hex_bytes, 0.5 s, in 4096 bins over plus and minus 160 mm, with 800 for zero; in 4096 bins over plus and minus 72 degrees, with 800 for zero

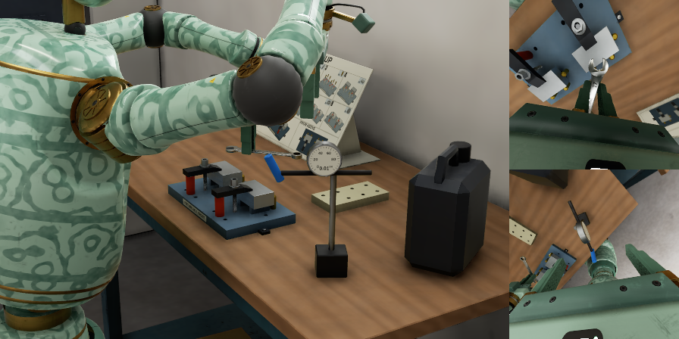R 88 383 1332, -1 100 0, -14 0 -99, 110. L -17 600 1728, -2 100 2, 31 -1 95, 15. Base. Camera 716, 0 35 94, 100 1 0

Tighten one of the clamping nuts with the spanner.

8008008008008008000005063F18997FE7FE6A7FFC800800800
